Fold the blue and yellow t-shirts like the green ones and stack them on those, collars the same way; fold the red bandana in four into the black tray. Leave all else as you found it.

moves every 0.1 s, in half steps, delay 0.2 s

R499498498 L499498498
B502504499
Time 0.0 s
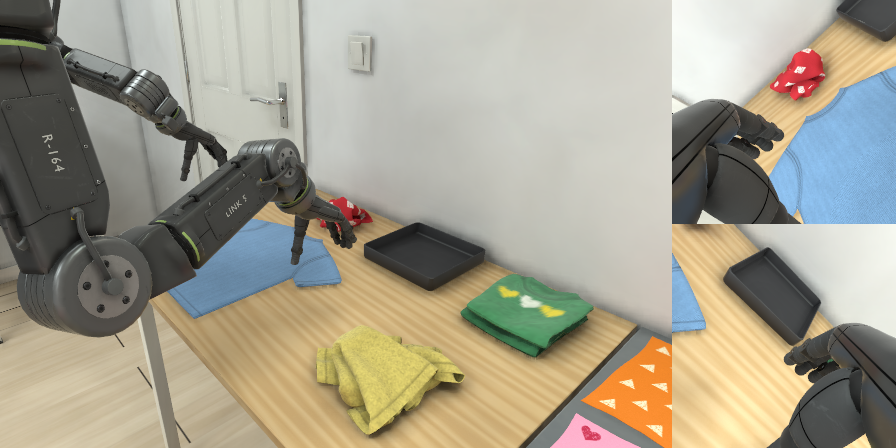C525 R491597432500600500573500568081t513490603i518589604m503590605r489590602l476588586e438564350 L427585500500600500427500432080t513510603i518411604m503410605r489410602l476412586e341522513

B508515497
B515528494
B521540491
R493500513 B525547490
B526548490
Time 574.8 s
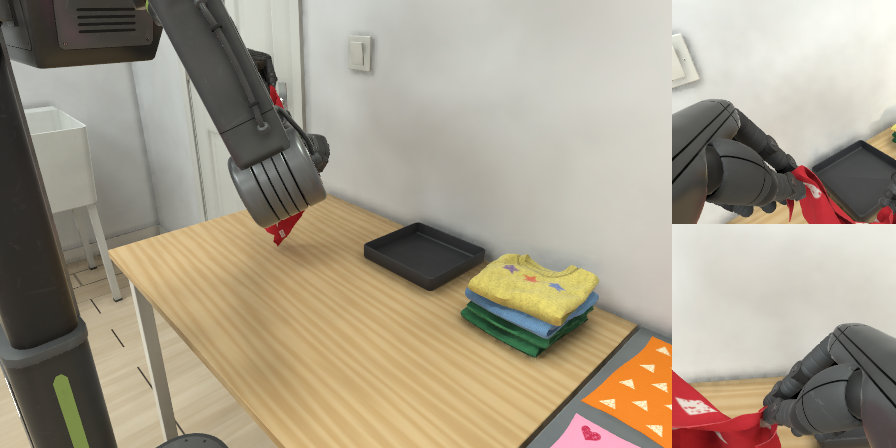C525 R484577496484571568594489533000t513536605i517543606m504539606r490538603l477540592e482548384 L462545520540583462414520453000t513464605i517455606m503463604r489462602l477460592e370468549

R513470509476472476500e560466532 L488528535518528505500
R513468509473472475500e557464535 L488528535520530504500
R513468509473470473500 L486528536521530506500
R511468509473470473500 L486530536521530506500
R511468509473470475500 L485530534521528506500
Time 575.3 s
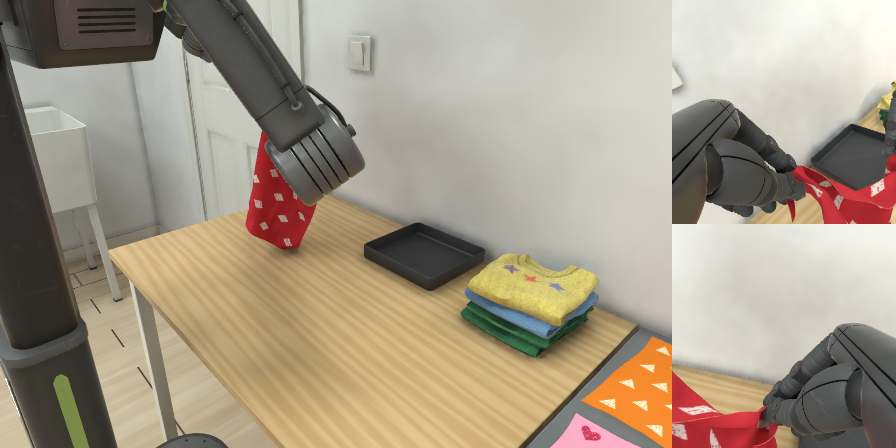C525 R486572498485583553584482551000t513536605i517543606m504539606r490538603l477540592e493543389 L460551527531589465407522472000t513464605i517455606m503463604r489462602l477460592e368471550

R512468511473472475500 L487528533518528505500
R511470509476472476500 L487526533518526505500e484542501
R509472510476474478500e525478526 L489524531518526505500e482548497
R509476508479476479500e532466534 L488524529516522505500e487544498
R506478506482480483500 L489522524514520504500e493538498
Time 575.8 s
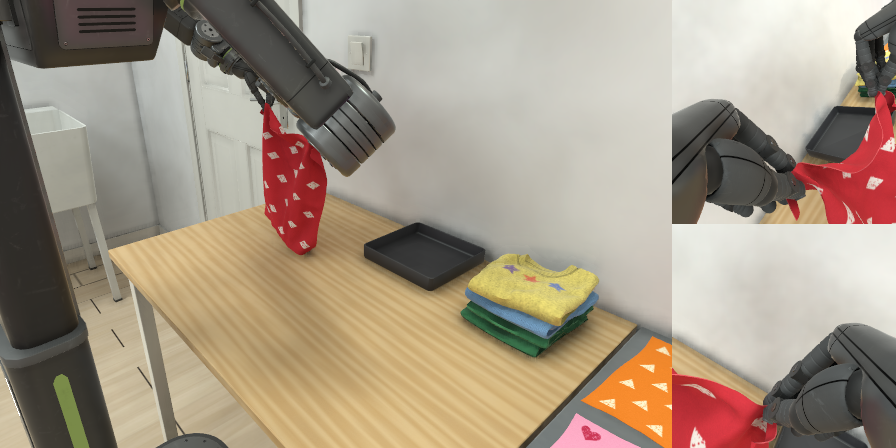C525 R489567500492593535569480569000t513536605i517543606m504538606r490538603l477540592e502536396 L457557534522594472402521494000t513464605i518455606m503463604r489462602l477460592e366477550

R506482505485484484500 L491518519511516503500
R505484503486486488500 L492514515509514503500
R504486501491490490500 L495508510509510501500
R502490499492492494500 L495504506506508500500
hold
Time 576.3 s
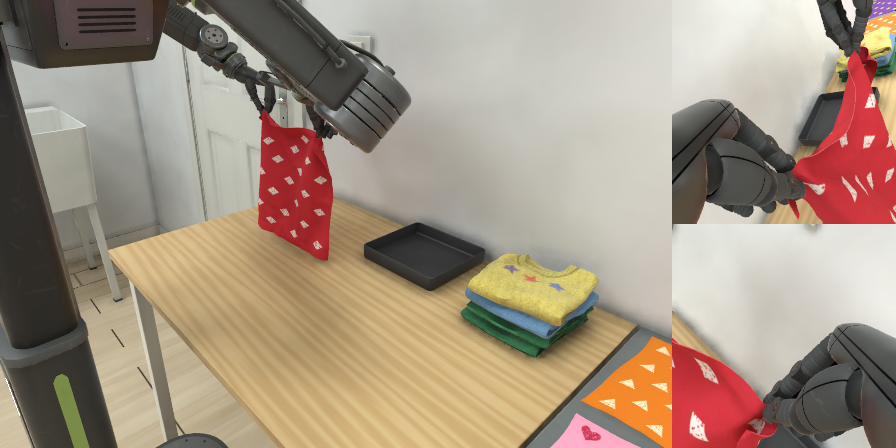C525 R491563501500597522557482580000t513537605i517543606m504538606r490538603l477540592e507530402 L455561539516596478402518509000t513464605i518455606m503463604r489462602l477460592e364483549

hold
R499498498500500500500 L499500498
hold
hold
hold
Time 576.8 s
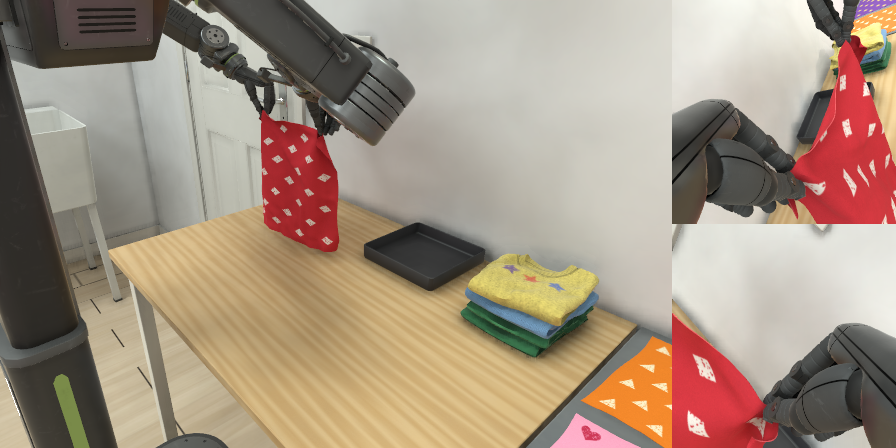C525 R491562501502598519553483583000t513537605i517543606m504538606r490538603l477540592e508529403 L455562541515597480402518513000t513464605i518455606m503463604r489462602l477460592e363484549

hold
hold
hold
hold
hold
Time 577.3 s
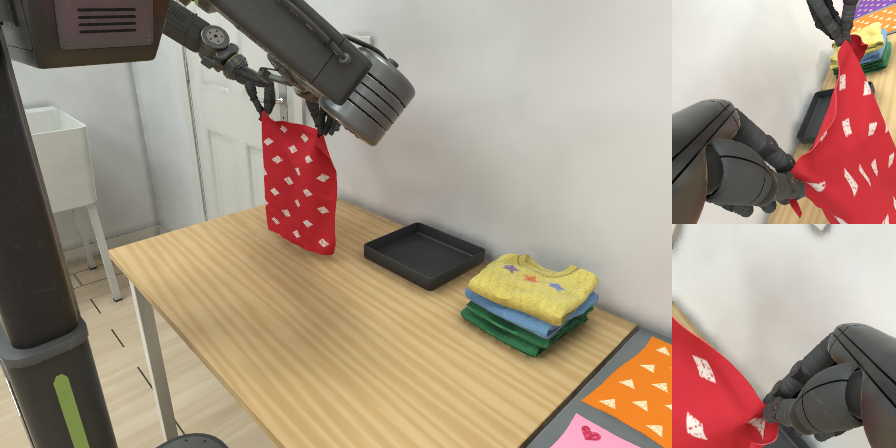C525 R491562501502598519554483583000t513537605i517543606m504538606r490538603l477540592e508529404 L455562541515597480402518513000t513464605i518455606m503463604r489462602l477460592e363485549

hold
hold
hold
hold
hold
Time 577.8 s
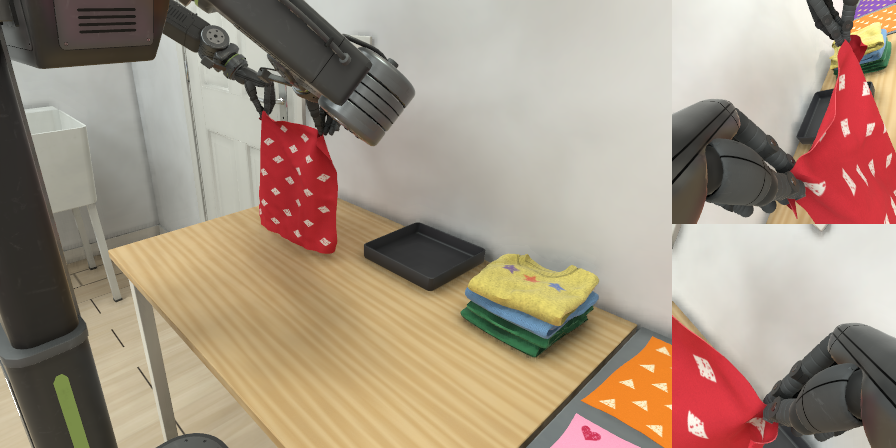C525 R491562501502598519554483583000t513537605i517543606m504538606r490538603l477540592e508529404 L455562541515597480402518513000t513464605i518455606m503463604r489462602l477460592e363485549

hold
hold
hold
hold
hold
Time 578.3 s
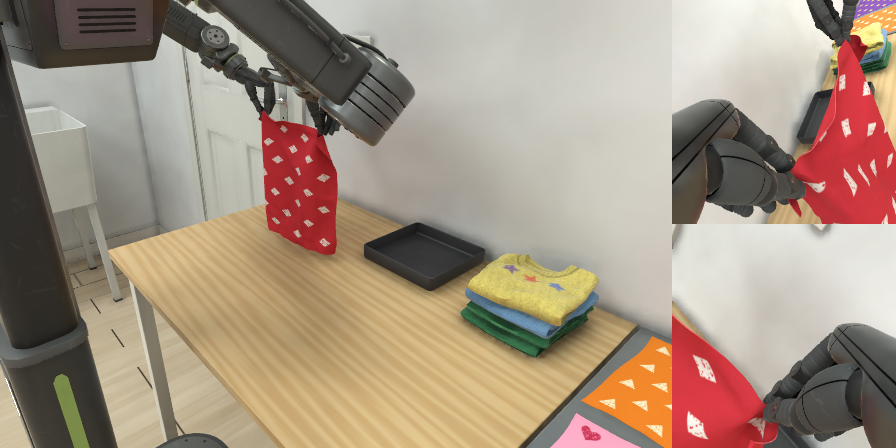C525 R491562501502598519554483583000t513537605i517543606m504538606r490538603l477540592e508529403 L455562541515597480402518513000t513464605i518455606m503463604r489462602l477460592e363485549

hold
hold
hold
hold
hold
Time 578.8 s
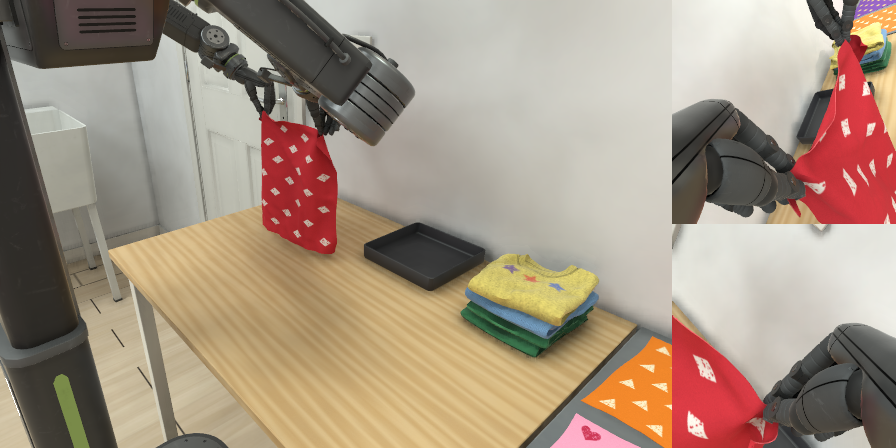C525 R491562501502598519554483583000t513537605i517543606m504538606r490538603l477540592e508529403 L455562541515597480402518513000t513464605i518455606m503463604r489462602l477460592e363485549

hold
hold
hold
hold
hold
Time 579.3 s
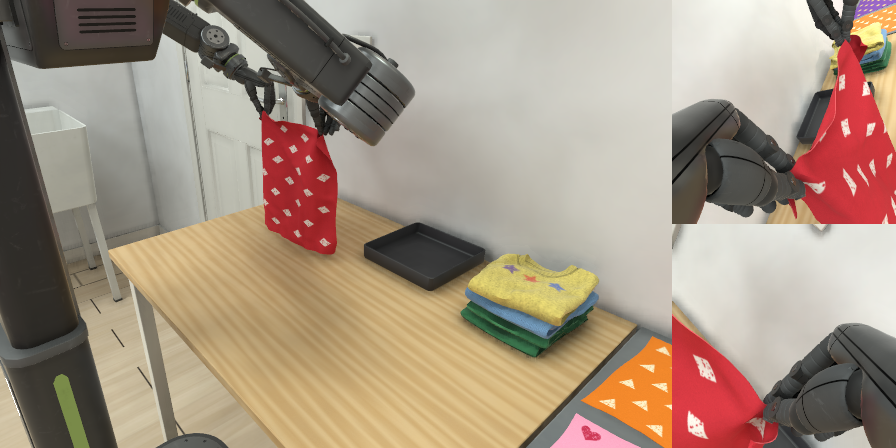C525 R491562501502598519554483583000t513537605i517543606m504538606r490538603l477540592e508529403 L455562541515597480402518513000t513464605i518455606m503463604r489462602l477460592e363485549

hold
hold
hold
hold
hold
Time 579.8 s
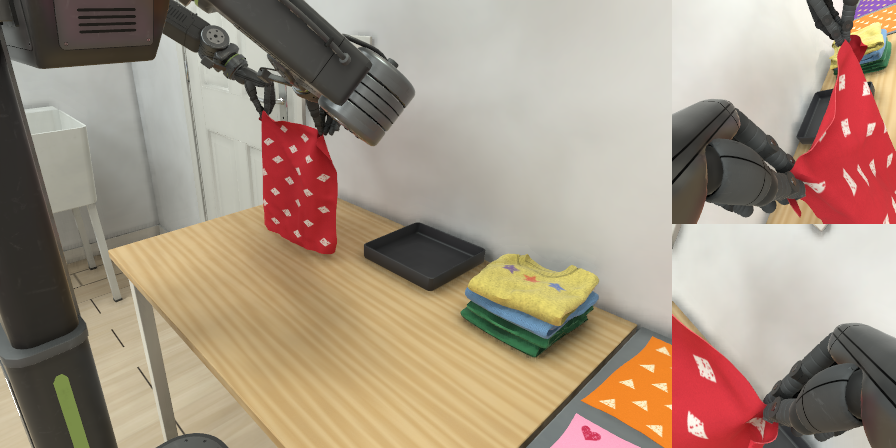C525 R491562501502598519554483583000t513537605i517543606m504538606r490538603l477540592e508529404 L455562541515597480402518513000t513464605i518455606m503463604r489462602l477460592e363485549

hold
hold
hold
hold
hold
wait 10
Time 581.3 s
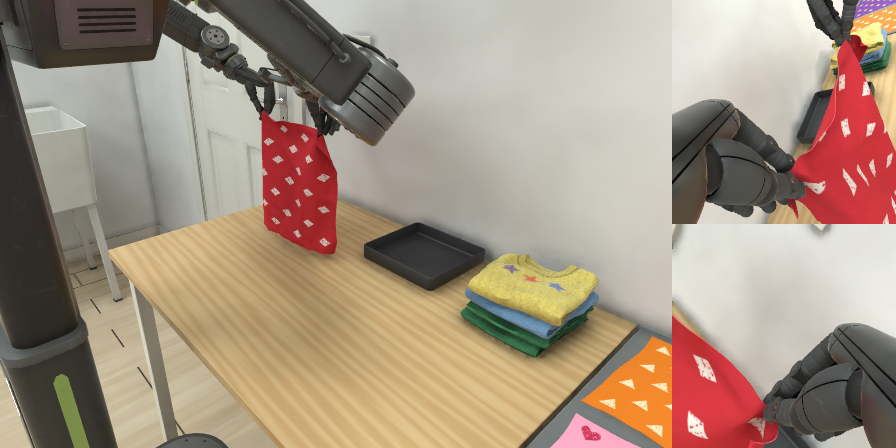C525 R491562501502598519554483583000t513537605i517543606m504538606r490538603l477540592e508529404 L455562541515597480402518513000t513464605i518455606m503463604r489462602l477460592e363485549

hold
hold
hold
hold
hold
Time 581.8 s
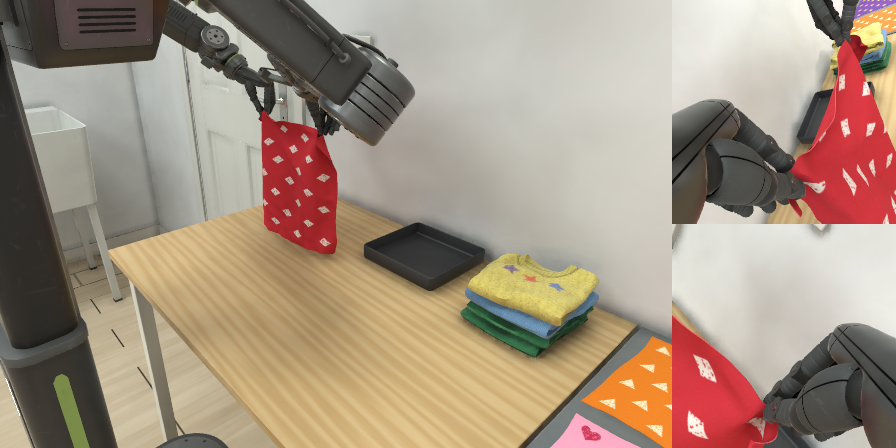C525 R491562501502598519554483583000t513537605i517543606m504538606r490538603l477540592e508529403 L455562541515597480402518513000t513464605i518455606m503463604r489462602l477460592e363485549

hold
hold
hold
hold
hold
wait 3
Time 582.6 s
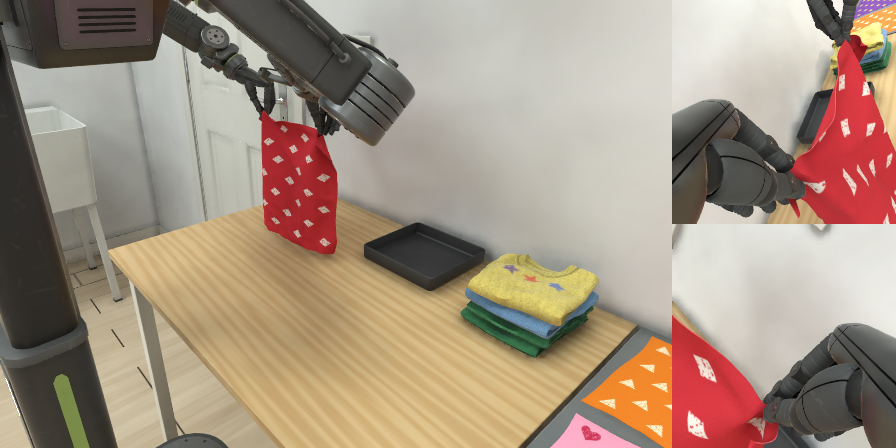C525 R491562501502598519554483583000t513537605i517543606m504538606r490538603l477540592e508529404 L455562541515597480402518513000t513464605i518455606m503463604r489462602l477460592e363485549

hold
hold
hold
hold
hold
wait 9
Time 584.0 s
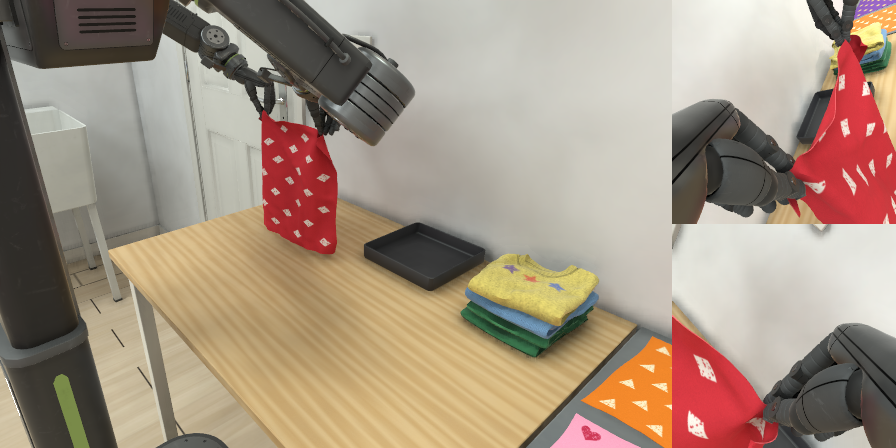C525 R491562501502598519554483583000t513537605i517543606m504538606r490538603l477540592e508529404 L455562541515597480402518513000t513464605i518455606m503463604r489462602l477460592e363485549

hold
hold
hold
hold
hold
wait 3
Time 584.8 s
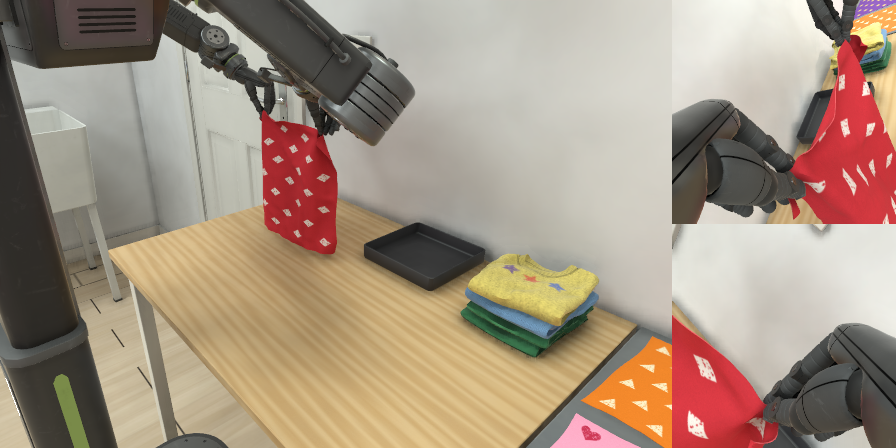C525 R491562501502598519554483583000t513537605i517543606m504538606r490538603l477540592e508529403 L455562541515597480402518513000t513464605i518455606m503463604r489462602l477460592e363485549

hold
hold
hold
hold
hold
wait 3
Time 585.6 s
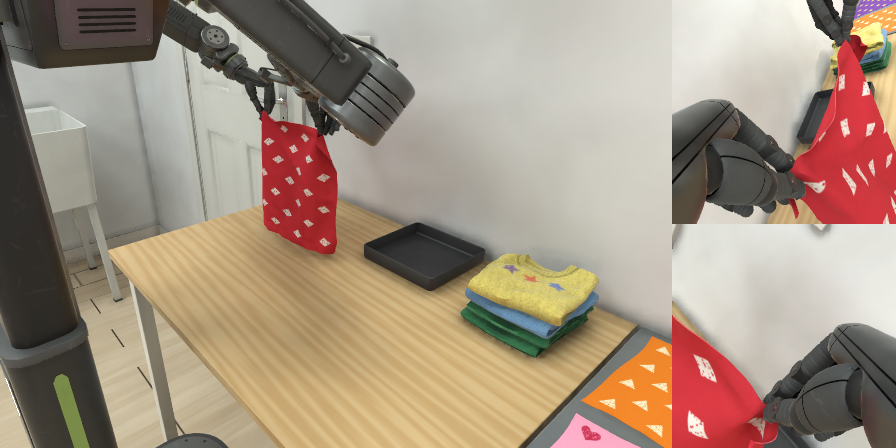C525 R491562501502598519554483583000t513537605i517543606m504538606r490538603l477540592e508529403 L455562541515597480402518513000t513464605i518455606m503463604r489462602l477460592e363485549

hold
hold
hold
hold
hold
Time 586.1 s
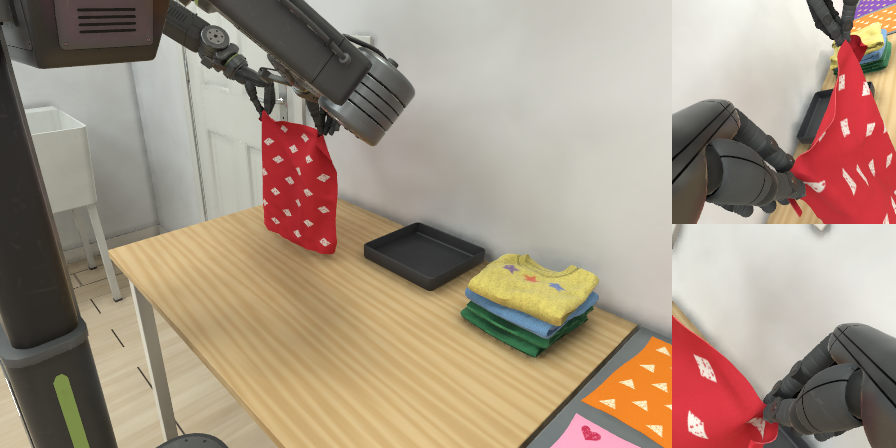C525 R491562501502598519554483583000t513537605i517543606m504538606r490538603l477540592e508529403 L455562541515597480402518513000t513464605i518455606m503463604r489462602l477460592e363485549

hold
hold
hold
hold
hold
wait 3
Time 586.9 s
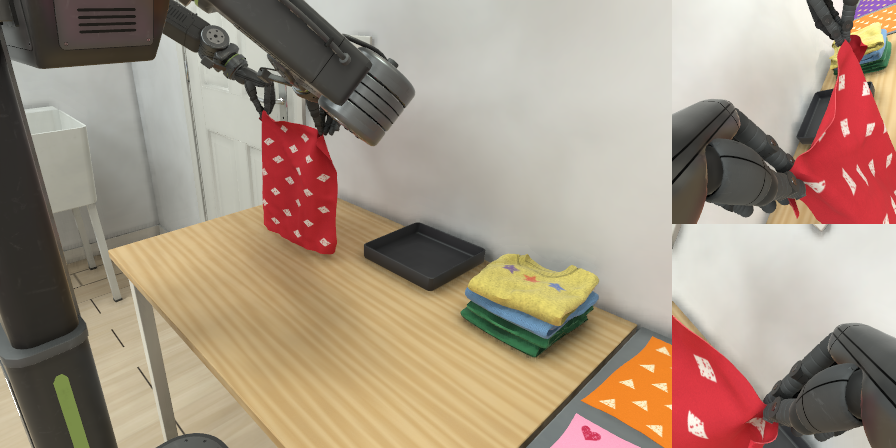C525 R491562501502598519554483583000t513537605i517543606m504538606r490538603l477540592e508529403 L455562541515597480402518513000t513464605i518455606m503463604r489462602l477460592e363485549

hold
hold
hold
hold
hold
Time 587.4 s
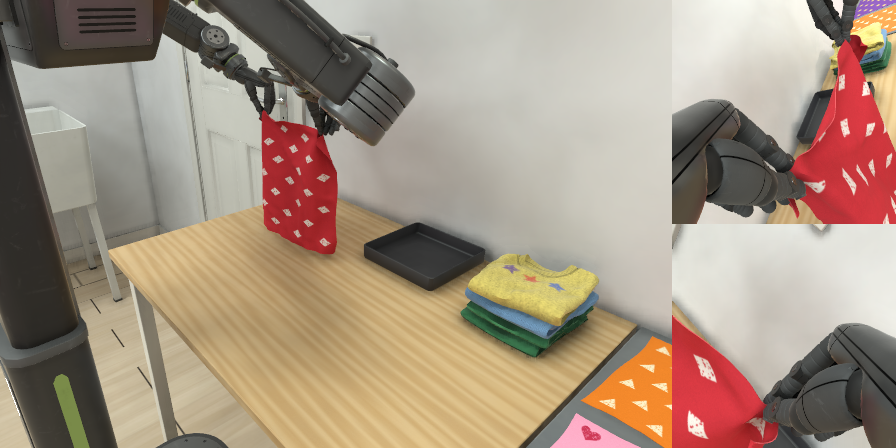C525 R491562501502598519554483583000t513537605i517543606m504538606r490538603l477540592e508529404 L455562541515597480402518513000t513464605i518455606m503463604r489462602l477460592e363485549

hold
hold
hold
L501496496
Le491518497
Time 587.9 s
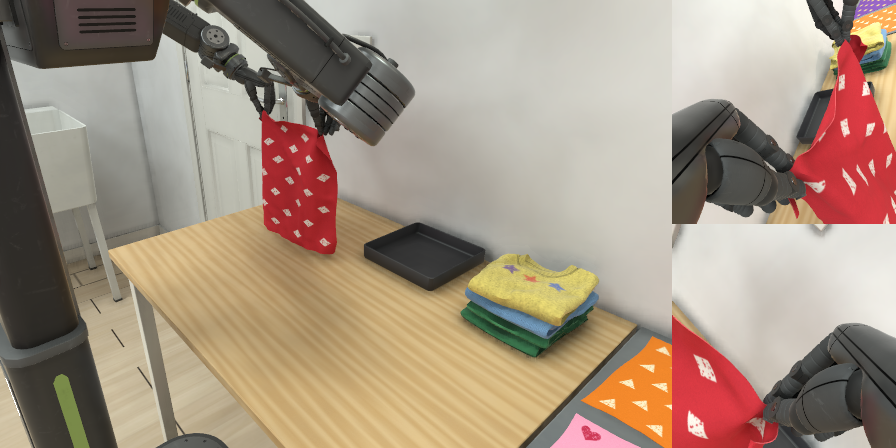C525 R491562501502598519554483583000t513537605i517543606m504538606r490538603l477540592e508529403 L455562541515597480402518513000t514464605i518454606m503463604r489462602l477460592e363485549

Le483536493
L499498496e476552489
Le475556487
Le476560484
Le478560482
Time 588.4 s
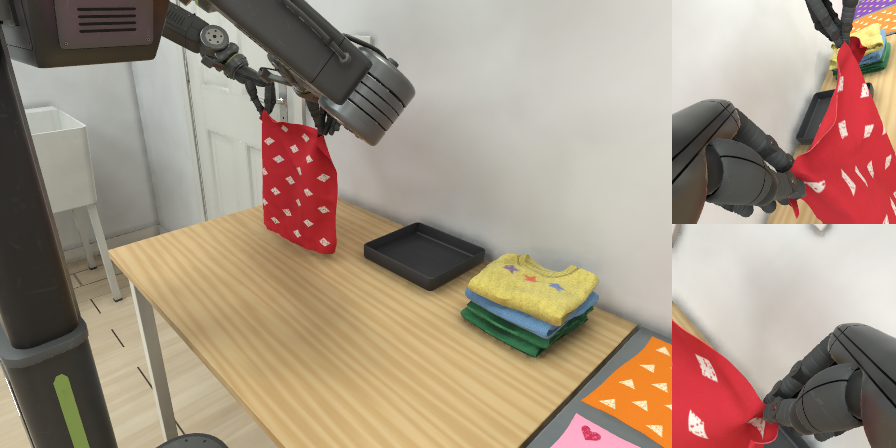C525 R491562501502598519554483583000t513537605i517543606m504538606r490538603l477540592e508529403 L455562540515597480402518513000t514464605i518454606m503463604r489462602l477460592e361488548

Le481562481
Le483562478
Le486566475
Le489570472
Le492574467
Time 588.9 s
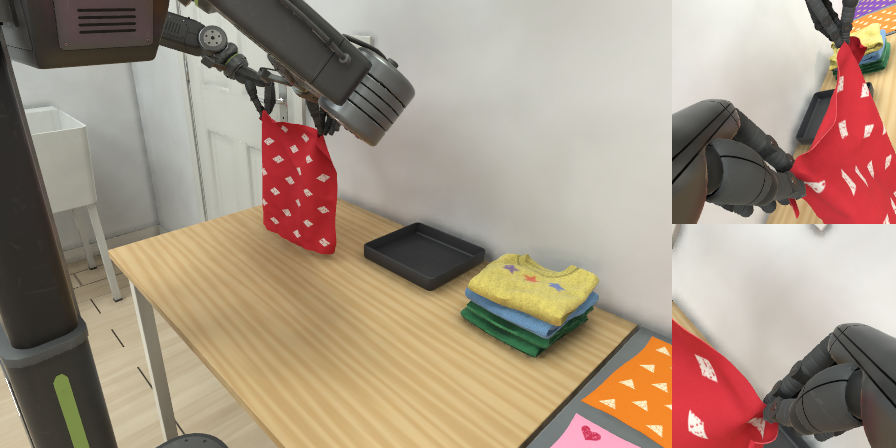C525 R491562501502598519554483583000t513537605i517543606m504538606r490538603l477540592e508529403 L455562540515597480402517513000t514464605i518454606m503463604r489462602l477460592e357500545

Le495578464
Le500582458
Le507586454
Le507568460
hold
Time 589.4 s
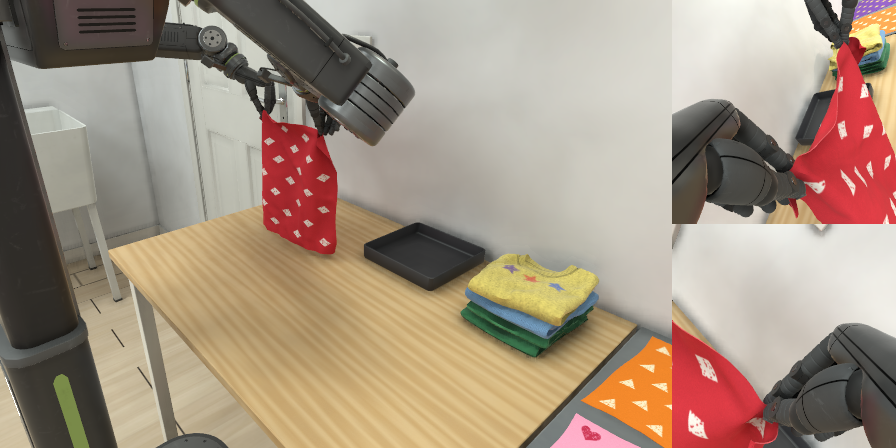C525 R491562501502598519554483583000t513537605i517543606m504538606r490538603l477540592e508529403 L455562540515597480402518513000t514463605i518454606m503463604r489462602l477460592e354514539

hold
hold
hold
L499498498
hold
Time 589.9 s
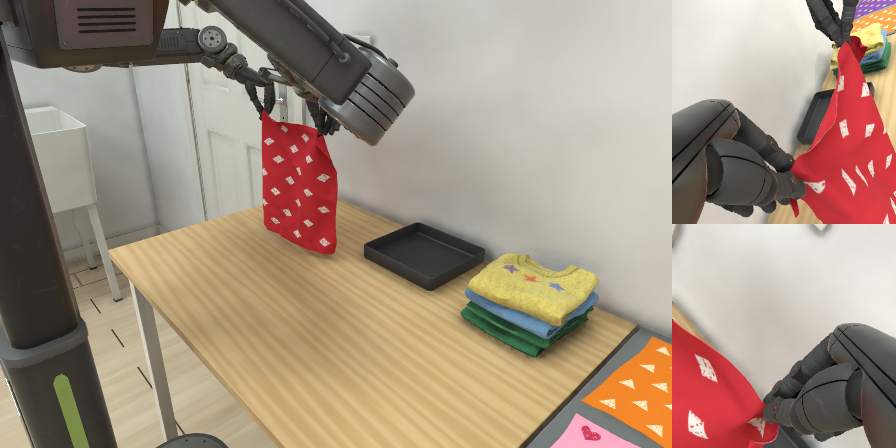C525 R491562501502598519554483583000t513537605i517543606m504538606r490538603l477540592e508529404 L455562540515597480402518513000t514463605i518454606m503463604r489462602l477460592e355522534

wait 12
R496508493499498498500 L494508494502496499500
R490516488501496496500 L488516489502492499500
R485524484501496496500 L483524484503488497500
R481526481501496496500 L480526483503488497500
R481526481501496496500 L480526483505486496500
R481526481500496494500 L480526483505486496500
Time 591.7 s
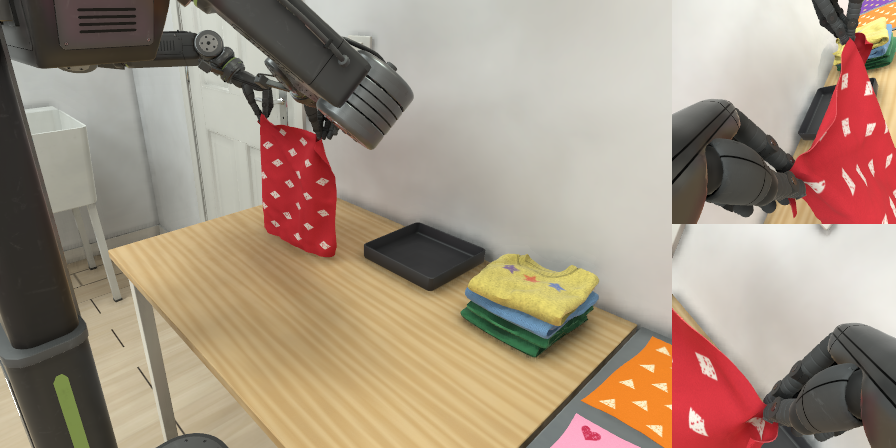C525 R490565500503598519552482583000t513537605i517543606m504538606r490538603l477540592e507530402 L453564539516597482402518509000t514463605i518454606m503463604r489462602l477460592e353522533

R481528481500496494500 L480526481505486496500
R481528479500496494500 L476526478505488496500
R478530477501496496500 L476528476505488496500
R475532474503494495500 L473530475505488496500
R473532473 L473530473505488496500
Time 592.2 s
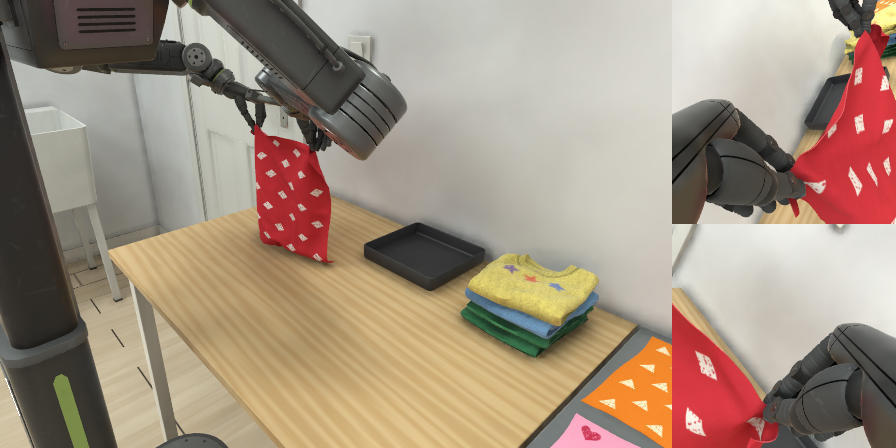C525 R486570497507598519549480585000t513537605i517543606m504539606r490538603l477540592e505533400 L449570536520597487402520501000t514463605i518454606m503463604r489462602l477460592e346523530

R472532471503496497500e490510480 L472532469506488498500
R470532470501496497500 L470532470506488498500
R470534470501496497500 L469532468506488498500
R470534470501494497500 L470532470505488496500
R470534470503496497500 L469534468506488498500
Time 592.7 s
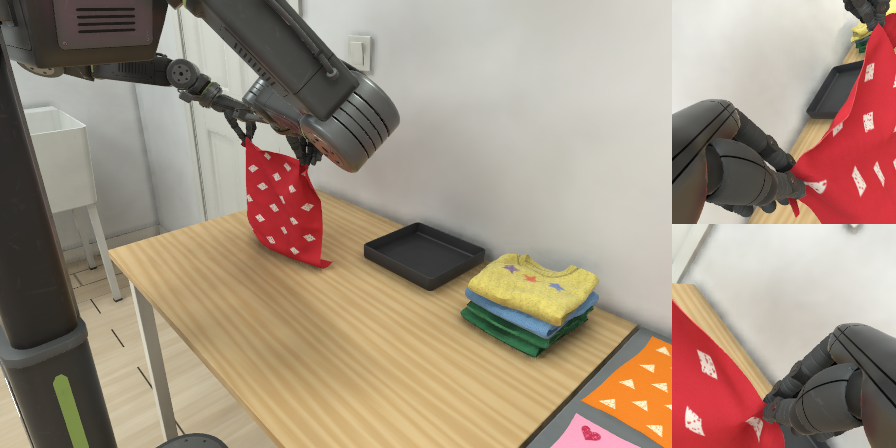C525 R481576492508597521546478586000t513537605i517543606m504539606r490538603l477540592e503535395 L445576532523597492403522494000t514463605i518454606m503463604r489462602l477460592e340523525

R470532470503496497500 L469534468506488498500
R470534470503496497500 L469534468506488498500
R470532470501496496500 L469532468506488498500
R470532470501496496500 L470532470506488498500
R470532470 L472532469506490498500
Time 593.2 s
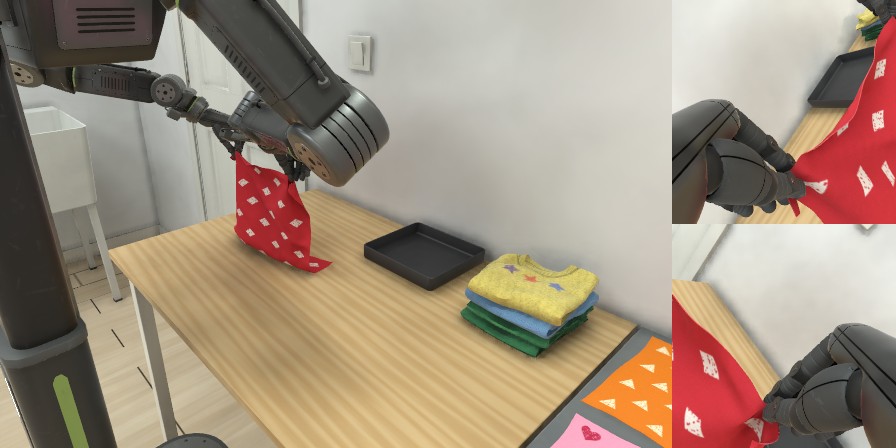C525 R475583487510597523543475587000t513537605i517543606m504538606r490538603l477540592e499538391 L438583526525597498404525486000t514463605i518454606m503463604r489462602l477460592e334527517

R470532472499496498500 L472530469504492501500
R472532471497496499500 L472530471505494503500
R472530471e489508491 L472530471503494503500
R472528471497498499500 L472530471503494503500
R470528472497498499500 L472530471504492505500
